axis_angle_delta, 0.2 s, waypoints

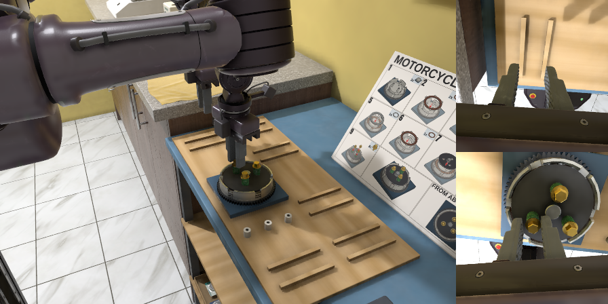R 468 18 89, 0 0 -100, 21 -98 0, 21. L 481 243 120, 0 0 -100, 0 -100 0, 30. Base. Camera 178 -635 580, 32 77 -55, 91 -40 -4

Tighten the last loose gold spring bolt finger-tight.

right position: 0.0 -0.1 0.1; rotation: -0.01 -0.03 1.00 12.5; gripper: 2.6
left position: 0.0 0.0 0.0; rotation: 0.66 -0.71 0.25 0.1
base: 0.0 0.0 0.0
